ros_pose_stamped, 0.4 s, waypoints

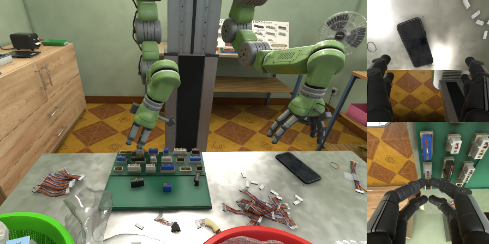R 432 -223 70, 0 -41 -91, 100 0 0, 3, tips 19 -9 146, 18 10 146, -18 8 146, -18 -8 147. L 467 302 117, 0 0 -100, 0 -100 0, 126, tips 18 74 147, 18 -74 147, -18 -74 147, -18 74 147. Base. Camera 998 -104 490, -85 6 -51, 5 100 4
right_pose: {position: {x: 0.4318, y: -0.2233, z: 0.0696}, orientation: {x: 0.693, y: 0.690, z: -0.149, w: 0.149}}
right_gripper: {position: 0.0027}
right_thumb: {thumb_x: 0.0186, thumb_y: -0.0089, thumb_z: 0.1463}
right_index: {index_x: 0.0184, index_y: 0.0098, index_z: 0.1463}
right_middle: {middle_x: -0.0184, middle_y: 0.0082, middle_z: 0.1465}
right_ring: {ring_x: -0.0184, ring_y: -0.0081, ring_z: 0.1466}
left_pose: {position: {x: 0.4672, y: 0.3019, z: 0.1168}, orientation: {x: -1.000, y: 0.000, z: 0.001, w: 0.000}}
left_gripper: {position: 0.1261}
left_thumb: {thumb_x: 0.0184, thumb_y: 0.0740, thumb_z: 0.1466}
left_index: {index_x: 0.0184, index_y: -0.0741, index_z: 0.1465}
left_middle: {middle_x: -0.0184, middle_y: -0.0741, middle_z: 0.1465}
left_ring: {ring_x: -0.0184, ring_y: 0.0741, ring_z: 0.1465}
base: {forward: 0.0000, left: 0.0000, turn_left: 0.000}

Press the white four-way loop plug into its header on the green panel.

right_pose: {position: {x: 0.4319, y: -0.2239, z: 0.0634}, orientation: {x: 0.693, y: 0.690, z: -0.149, w: 0.149}}
right_gripper: {position: 0.0005}
right_thumb: {thumb_x: 0.0186, thumb_y: -0.0022, thumb_z: 0.1450}
right_index: {index_x: 0.0184, index_y: 0.0015, index_z: 0.1441}
right_middle: {middle_x: -0.0184, middle_y: -0.0003, middle_z: 0.1435}
right_ring: {ring_x: -0.0184, ring_y: 0.0008, ring_z: 0.1436}
left_pose: {position: {x: 0.4670, y: 0.3019, z: 0.1169}, orientation: {x: -1.000, y: 0.000, z: 0.000, w: 0.000}}
base: {forward: -0.0005, left: -0.0004, turn_left: 0.000}
